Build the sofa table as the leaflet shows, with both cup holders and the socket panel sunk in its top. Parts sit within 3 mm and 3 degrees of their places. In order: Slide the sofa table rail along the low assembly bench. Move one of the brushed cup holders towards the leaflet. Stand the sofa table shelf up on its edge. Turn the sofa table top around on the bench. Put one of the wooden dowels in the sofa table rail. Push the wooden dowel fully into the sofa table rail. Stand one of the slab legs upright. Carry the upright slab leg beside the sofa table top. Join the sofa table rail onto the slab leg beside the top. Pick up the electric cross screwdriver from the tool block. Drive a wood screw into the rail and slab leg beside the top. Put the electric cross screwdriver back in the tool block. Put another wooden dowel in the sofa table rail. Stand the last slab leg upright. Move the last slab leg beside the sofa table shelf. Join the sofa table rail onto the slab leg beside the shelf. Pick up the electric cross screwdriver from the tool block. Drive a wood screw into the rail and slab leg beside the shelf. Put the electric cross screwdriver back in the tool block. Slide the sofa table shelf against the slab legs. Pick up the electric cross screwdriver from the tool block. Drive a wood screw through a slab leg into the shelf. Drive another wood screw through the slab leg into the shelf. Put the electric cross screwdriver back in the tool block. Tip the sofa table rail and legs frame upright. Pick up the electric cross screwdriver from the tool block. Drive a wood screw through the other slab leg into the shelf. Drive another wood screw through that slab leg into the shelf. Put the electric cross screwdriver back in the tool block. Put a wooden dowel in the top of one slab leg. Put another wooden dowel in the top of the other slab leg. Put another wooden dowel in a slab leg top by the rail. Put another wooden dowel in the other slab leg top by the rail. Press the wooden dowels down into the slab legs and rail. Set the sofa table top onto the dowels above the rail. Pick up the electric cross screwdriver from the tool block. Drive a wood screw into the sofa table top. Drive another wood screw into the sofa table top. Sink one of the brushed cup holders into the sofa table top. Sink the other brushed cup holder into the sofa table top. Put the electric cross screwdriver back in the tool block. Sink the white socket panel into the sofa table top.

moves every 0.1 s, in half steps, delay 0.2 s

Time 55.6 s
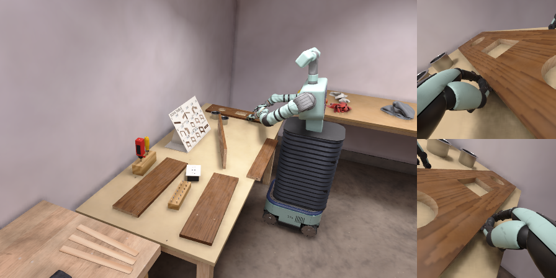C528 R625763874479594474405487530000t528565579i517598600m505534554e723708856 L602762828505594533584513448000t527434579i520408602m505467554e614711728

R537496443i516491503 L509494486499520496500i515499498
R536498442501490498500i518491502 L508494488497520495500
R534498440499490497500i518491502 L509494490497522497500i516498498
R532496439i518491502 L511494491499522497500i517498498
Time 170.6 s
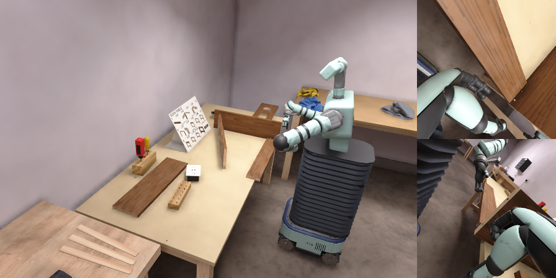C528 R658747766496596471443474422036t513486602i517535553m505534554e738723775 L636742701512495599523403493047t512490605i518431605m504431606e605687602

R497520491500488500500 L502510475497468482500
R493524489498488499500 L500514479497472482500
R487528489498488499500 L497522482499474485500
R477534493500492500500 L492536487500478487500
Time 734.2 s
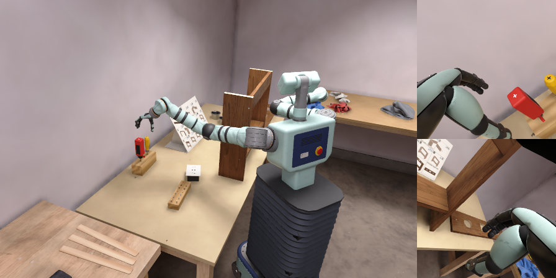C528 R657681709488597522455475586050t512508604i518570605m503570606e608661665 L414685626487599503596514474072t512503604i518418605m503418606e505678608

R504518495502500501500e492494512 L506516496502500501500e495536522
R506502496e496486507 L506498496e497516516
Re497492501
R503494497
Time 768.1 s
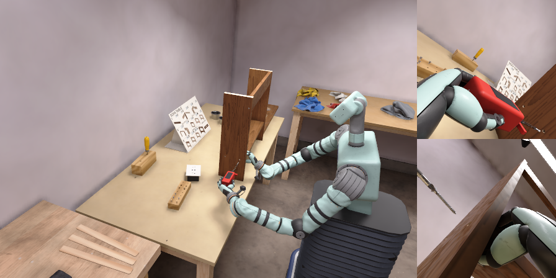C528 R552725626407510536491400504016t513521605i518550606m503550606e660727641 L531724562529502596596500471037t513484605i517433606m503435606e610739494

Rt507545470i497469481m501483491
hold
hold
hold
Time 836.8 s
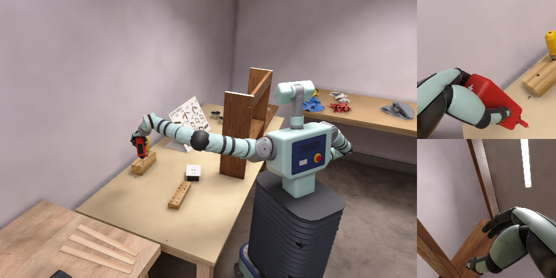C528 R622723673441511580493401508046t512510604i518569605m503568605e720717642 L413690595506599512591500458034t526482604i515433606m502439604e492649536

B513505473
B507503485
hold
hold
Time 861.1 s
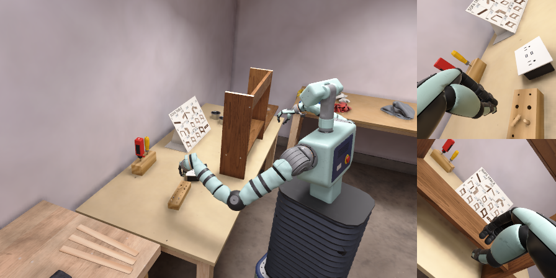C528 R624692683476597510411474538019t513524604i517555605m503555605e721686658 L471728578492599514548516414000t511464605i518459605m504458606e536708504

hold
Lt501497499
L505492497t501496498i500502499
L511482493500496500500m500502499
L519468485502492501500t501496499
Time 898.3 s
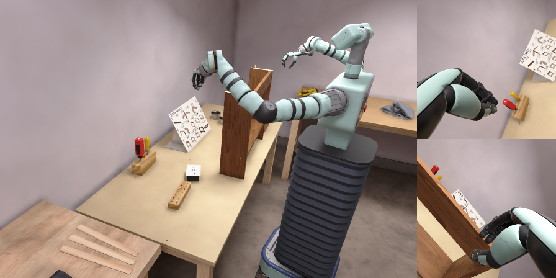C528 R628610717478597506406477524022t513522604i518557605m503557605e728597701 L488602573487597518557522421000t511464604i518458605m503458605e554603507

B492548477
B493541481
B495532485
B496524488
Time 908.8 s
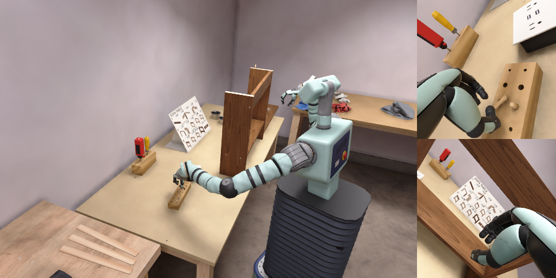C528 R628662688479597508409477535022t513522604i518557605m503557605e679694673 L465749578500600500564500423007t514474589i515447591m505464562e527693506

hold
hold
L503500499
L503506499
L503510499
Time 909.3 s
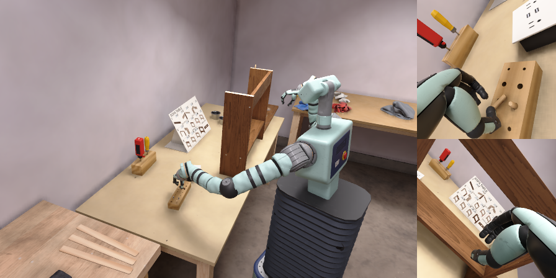C528 R628662688479597508409477535022t513522604i518557605m503557605e679694673 L465750578500600500564500423008t514475590i515446592m505464562e527693506

L503514499
L501512498
L501508498
L503504499
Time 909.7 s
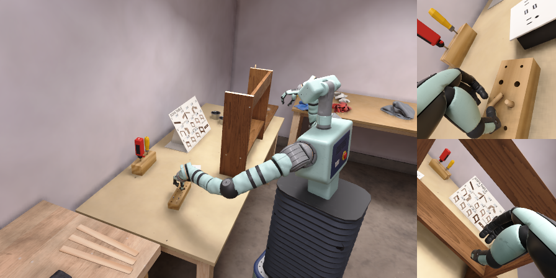C528 R628662688479597508409477535022t513522604i518557605m503557605e679694673 L465752578500600499564500423008t514475590i515446592m505464562e528694507

hold
hold
hold
L501498498
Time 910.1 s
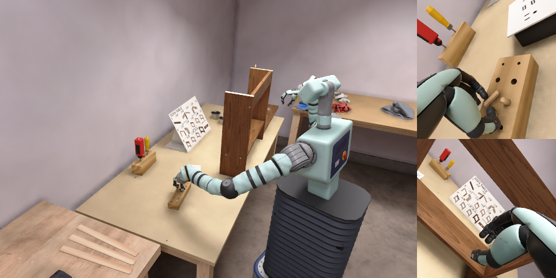C528 R628662688479597508409477535022t513522604i518557605m503557605e679694673 L465754578500600500564500423008t514475590i515446592m505464562e528695508

L501500498
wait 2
Lt500497500i500502500
Lt500495500i500504501
hold
Li500504500
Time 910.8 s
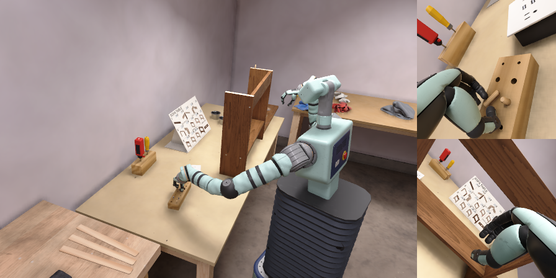C528 R628662688479597508409477535022t513522604i518557605m503557605e679694673 L465754578500600500564500423006t514474590i515447591m505464562e528695508

Li501505500
Lt500498500
Lt500497500i500504500
Lt501500499i500500499
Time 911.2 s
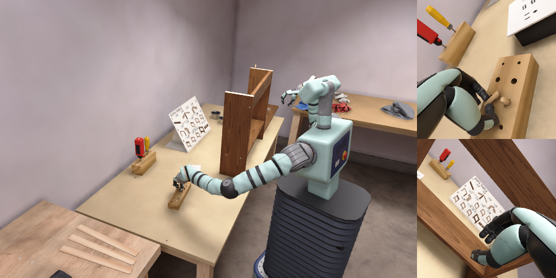C528 R628662688479597508409477535022t513522604i518557605m503557605e679694673 L465754578500600500564500423000t514470591i516452591m505464562e528695508

Lt501498498i500502498m500500498
Lm500500497
Li500503499
Lt500497499m500500497
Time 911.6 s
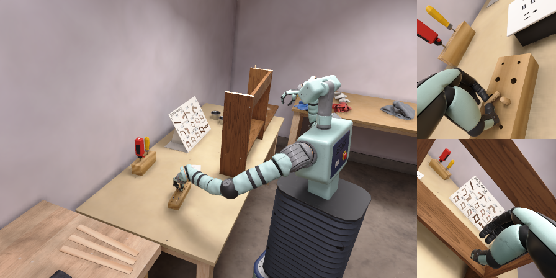C528 R628662688479597508409477535022t513522604i518557605m503557605e679694673 L465755578500600500564500423000t515470590i516453591m505463561e528695508

hold
Lm500500497
hold
Li500503499m500500497
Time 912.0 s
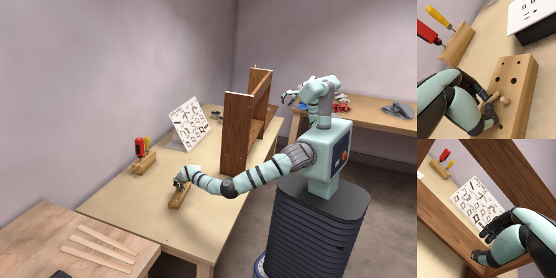C528 R628662688479597508409477535022t513522604i518557605m503557605e679694673 L465755578500600500564500423000t515469590i516453591m505463558e528695508

L503494499
L503490499
L501486498
L501480498
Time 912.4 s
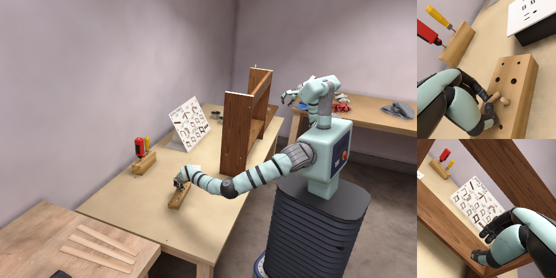C528 R628662688479597508409477535022t513522604i518557605m503557605e679694673 L465754578500600500564500423000t515469590i516454591m505463555e528695508

L503478499
L502480501
L502486501
L503488499
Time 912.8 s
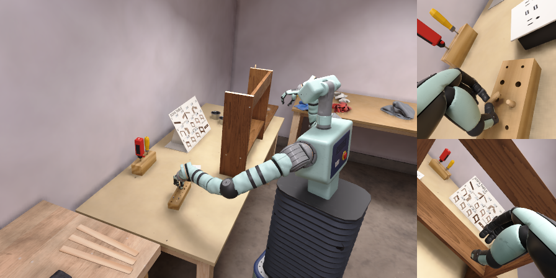C528 R628662688479597508409477535022t513522604i518557605m503557605e679694673 L465751578500600499564500423000t515469590i516454591m505463555e528694506

hold
hold
hold
R503494499 L501494498
R503486497e520484498 L500484500502500501500e503492505
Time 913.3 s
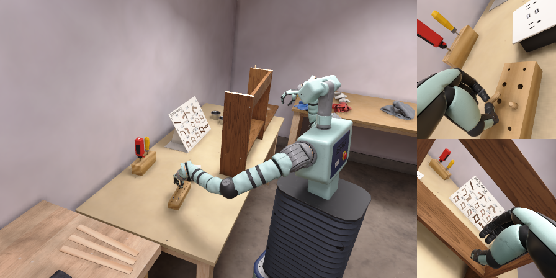C528 R628662688479597508409477535022t513522604i518557605m503557605e679694673 L465749578500600500564500423000t515469590i516454591m505463555e527693506

R503474497e544466495 L502472501e506480508
R505464497e553450492 L503462497e509468511
R506456496501500503500e556440491 L505454497e510462514
R505448497e556428491 L504448499e508458513
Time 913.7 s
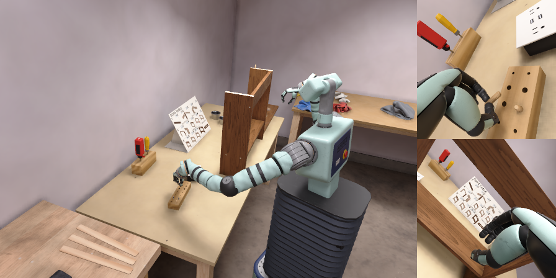C528 R628658688479597508409478535022t513522604i518557605m503557605e684689673 L464745578500600500564501423000t515469590i516454591m505463555e528691506

R502450501e551426493 L501448498499500502500e508458513
R500454500e540432492 L500452500e508460513
R501460498e528444490 L502460501e508460513
R501462498e524446491 L501462498e508460513
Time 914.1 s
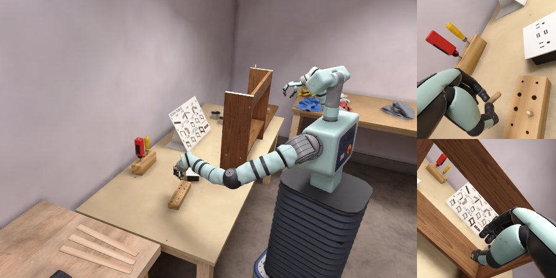C528 R628647688479597509409477535022t513522604i518557605m503557605e698673672 L465734578499600500564501423000t515469590i516454591m505463555e530681508

R501458498e523442493 L501458498e508460513
R503460497e521444492 L503460499e508460513
R503458499e521444492 L503460499e508460513
R501456498e521438494 L503456499e506458513
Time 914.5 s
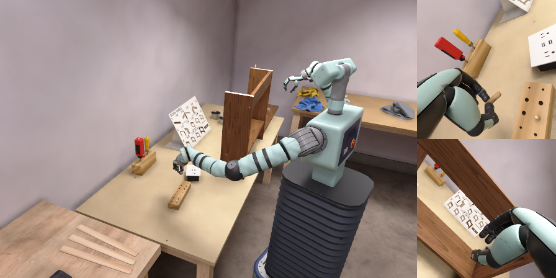C528 R628640688479597509409477535022t513522604i518557605m503557605e704659670 L464726578499600500564501423000t515469590i516454591m505463555e532672510

R501460498e519442494 L501460498e506458514
R501462498e519444494 L501460498e508460515
R501458498e519440494 L503458499e506460513
R501458498e517440493 L503460499e506458513
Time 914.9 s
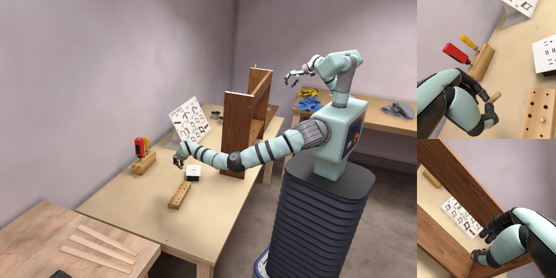C528 R628630688479597509409477535022t513522604i518557605m503557605e709645668 L465717578499600500564501423000t515469590i516454591m505463555e533663512

R503458499500500500500e517438493 L503458499e506456514
R503458499e517436493 L501458498e506456514
R501456498e517432493 L501458498e506456514
R501458498e519430494 L503458497e506458513
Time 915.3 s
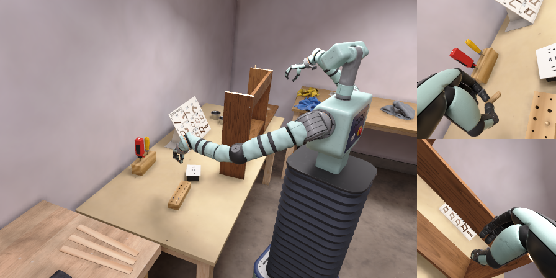C528 R628621688479597509409477535022t513522604i518557605m503557605e714631666 L465708578499600500564501423000t515469590i516454591m505463555e535654514

R501460498500500500500e520430492 L503460497e506458513
R501466498e518436491 L501466498e505458516
R501474498e515446492 L501474498e505468516
R503484499e515458492 L501484496498498499500
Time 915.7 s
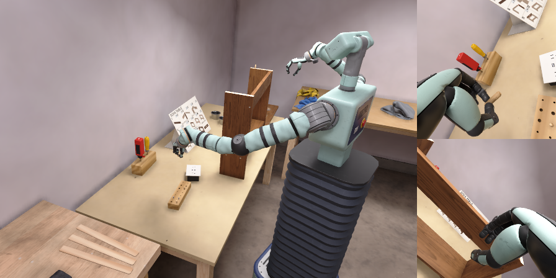C528 R628612688479597509409477535022t513522604i518557605m503557605e718616664 L465699578499600500564501423000t515469590i516454591m505463555e536644516

Re513474494 L503494499i501504498m500499499
L502498501500500500500
hold
hold
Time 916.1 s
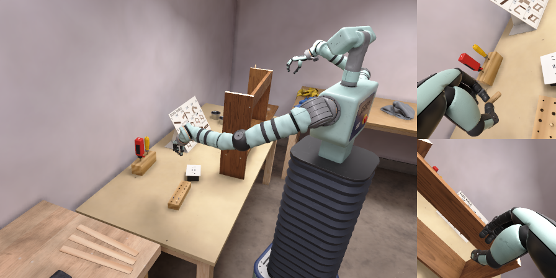C528 R628610688479597509409477535022t513522604i518557605m503557605e722606663 L465697578499600499564500423000t515469590i516454591m505463554e537640518

L501494496
R499494496 L503492497
R494494494500498500500 L506486502501504503500
R486494491500496500500 L513478506501506509500
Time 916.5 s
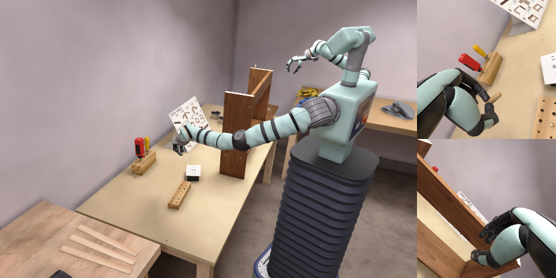C528 R628610688479597509409477535022t513522604i518557605m503557605e722606663 L465697578499600500564500423000t515469590i516454591m505462554e537640518

R478494489500494500500 L520468511502510513500
R469492486499492502500 L525460512503514518500
R457490482499490502500 L532450517503518524500
R452490480501488503500 L537442521504520527500
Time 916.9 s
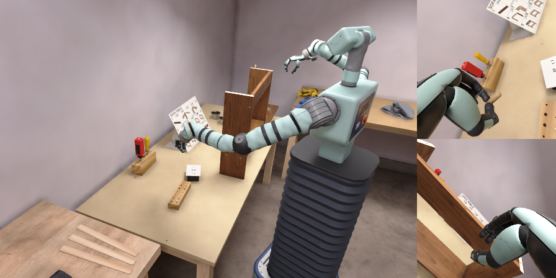C528 R623610687479597508408477532022t513522604i518557605m503557605e720604664 L468692581491600501559506419000t515469590i516454591m505462554e537642513

R450492480501488503500 L541440524504520527500
R448492479499488502500 L541438524503520528500
R448490479499488502500 L539438523503522528500
R450490480499488502500 L541440524503522528500
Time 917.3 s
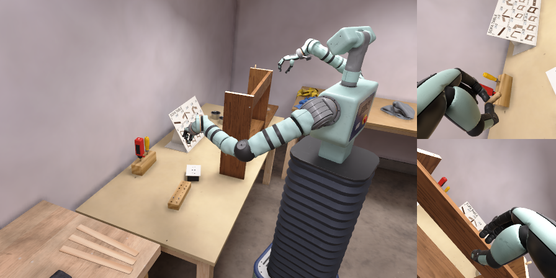C528 R612609683478597506406477523022t513522604i518557605m503557605e711604669 L475680586471596506544518412000t515469590i516454591m505462554e539644503

R450492480501488503500e440518516 L539440523503522528500
R448492479501488503500e434518514 L539440523503522528500
R448490479499488502500 L539440523503522528500
R450490480499488502500 L539438521503522528500
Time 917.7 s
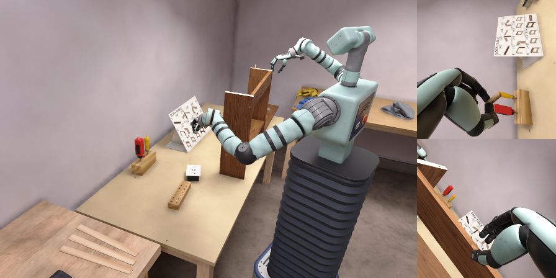C528 R602607679477597504404476516022t513522604i518557605m503557605e698606673 L482668591454588513526527407000t515469590i516454591m505462554e540644498

R450492480501488503500 L539440521503520528500
R450492480501488503500 L539440523503520528500
R450492480501488503500 L539440523503522528500
R450492480501488503500 L539442523503522528500
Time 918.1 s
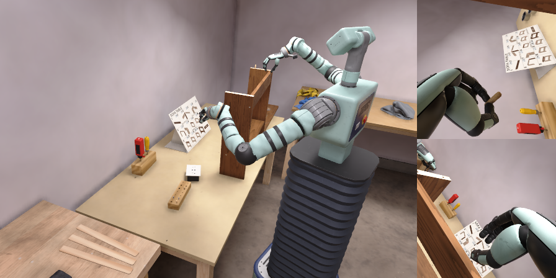C528 R588606674476597501403476505022t513522604i518557605m503557605e685608675 L491653597437573525501533406000t515469590i516454591m505462554e539643496

R450490480499488502500 L537442522503522528500
R450490480499488502500 L537442522503522528500
R450492480501488503500 L537440521503522528500
R450492480501488503500 L539442521503522528500
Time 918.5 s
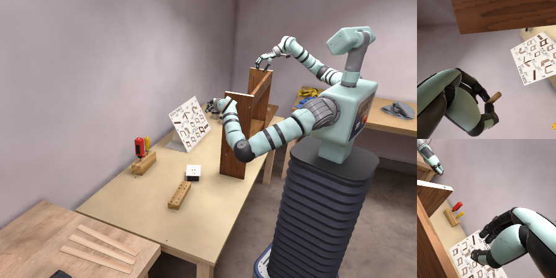C528 R576605670475597498403475496022t513522604i518557605m503557605e672608675 L499640603427557538478532408000t515469590i516454591m505462554e538640496

R450492480499488502500 L539440523503522528500e488480511
R449492481499488502500 L537440522503522528500e488476511
R449490481501488503500 L537442522503522528500e485468508
R450490480501488503500 L537442522503520528500
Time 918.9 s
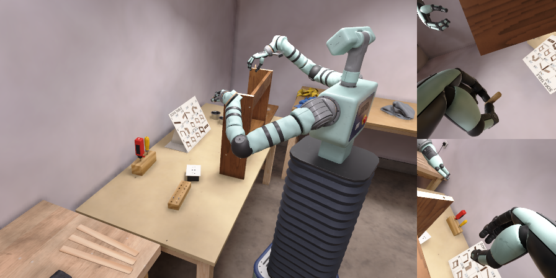C528 R564604666475597496404475486022t513522604i518557605m503557605e660607672 L507626609424539551456527414000t515469590i516454591m505462554e535635497

R450494480501488503500 L537440522503520528500
R450492480501490503500 L537440522503522528500
R452492480499490502500 L537442522503522528500
R456492481499490502500 L534446519502520526500
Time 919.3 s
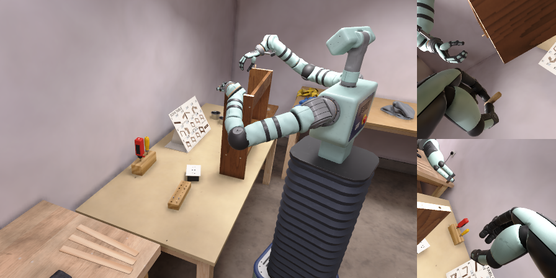C528 R553603662475597494406474478022t513522604i518557605m503557605e647605668 L514615614425523562440518422000t515469590i516454591m505462554e532628499

R463492486501492503500 L529454516501518521500
R472494489501494503500 L523462514503514518500
R484494491501496503500 L518474510503508511500
R491494495499498502500 L513482504500506506500
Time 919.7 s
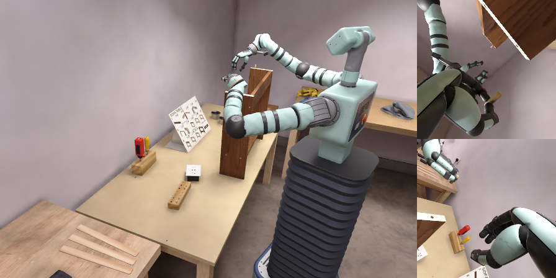C528 R542602658475596491408473470022t513522604i518557605m503557605e637602662 L522602620433506574426505433000t515469590i516454591m505462554e528617501

hold
hold
hold
hold
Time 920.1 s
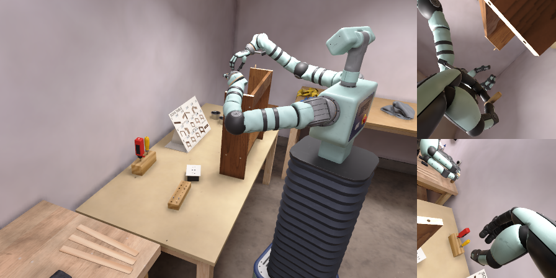C528 R539602657474596490409473469022t513522604i518557605m503557605e634601660 L523599621436503577423502436000t515469590i516454591m505462554e528612502

hold
hold
R504496501
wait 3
B499496504
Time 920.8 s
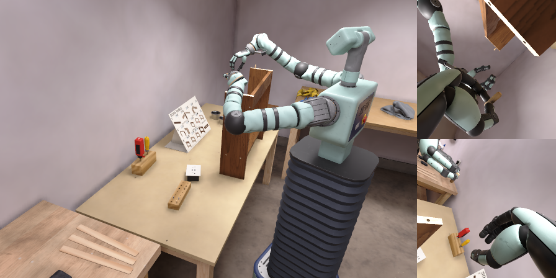C528 R540602658474596491409472469022t513522604i518557605m503557605e634601660 L523599621436504577423502436000t515469590i516454591m505462554e528612502

B498487512
B497476521
L514494509499500502500 B496467529
B496458537
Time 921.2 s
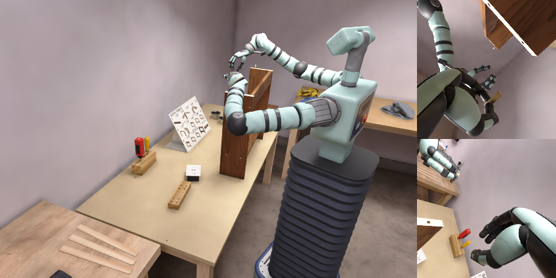C528 R538602656475596490410473467022t513522604i518557605m503557605e634601662 L523600619434504575425503434000t515469590i516454591m505462554e530612502

B495449545
B494443550
B494439554
B495436556
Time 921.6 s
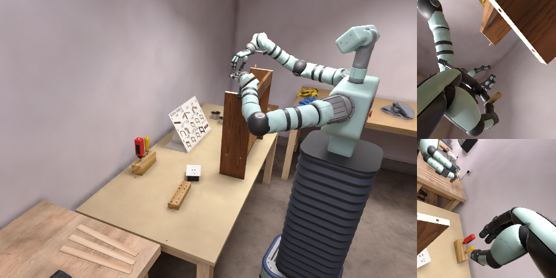C528 R542601658476596487415472456022t513522604i518557605m503557605e635601673 L532599619425503566434502425000t515469590i516454591m505462554e550613503

B495436557
B494437556
B494439554
B495444550
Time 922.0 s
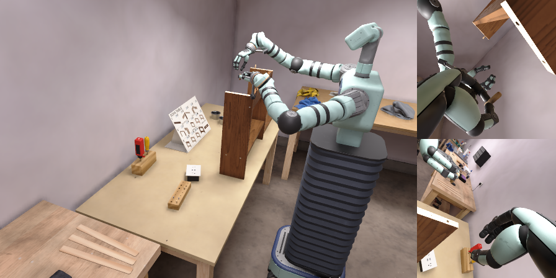C528 R544601658479596483424472442022t513522604i518557605m503557605e633601689 L541599618415503552448502415000t515469590i516454591m505462554e579612506

B495450544
B496459536
B497468529
R498498487 B497477520
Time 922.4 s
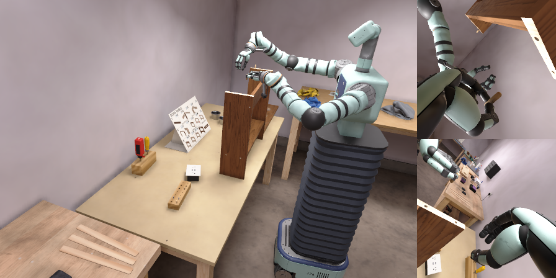C528 R547601660481596480432472432022t513522604i518557605m503557605e630601703 L549599620409503540460502408000t515469590i516454591m505462554e604612514

B498488510
hold
hold
hold
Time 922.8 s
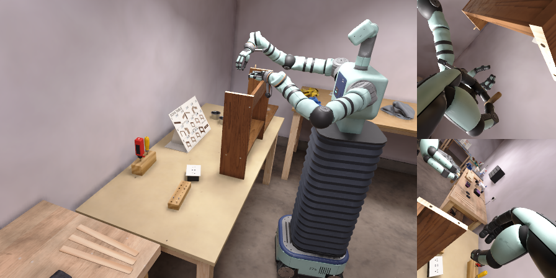C528 R547602661482596479437472428022t513522604i518557605m503557605e627601709 L552599621406503534466502406000t515469590i516454591m505462554e615612519

hold
hold
hold
R506502506 L504502506
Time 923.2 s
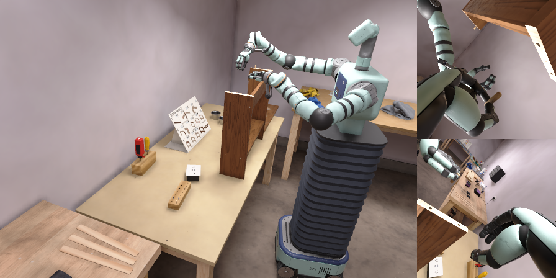C528 R547602659482596479437473428022t513522604i518557605m503557605e627601709 L551600619406503534466502406000t515469590i516454591m505462554e615612519

R505508504 L505512504
R503516503 L504522506
R505522504 L504530508
R506528508 L505538510
